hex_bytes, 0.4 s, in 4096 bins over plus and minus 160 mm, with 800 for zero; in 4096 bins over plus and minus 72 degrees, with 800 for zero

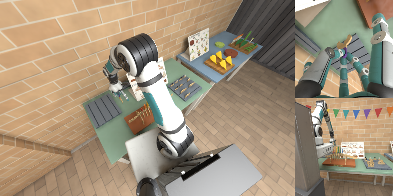R -235 707 516, -1 100 0, -80 -1 -60, 3, tips 0 -9 146, 93 -30 144, 6 8 147, -6 8 147, -96 -31 142. Base. Camera 913, 0 83 56, 100 0 0

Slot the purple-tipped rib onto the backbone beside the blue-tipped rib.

AB63733D17FC7FB80FFFF800800800800800800800800800800800800800800800800800800
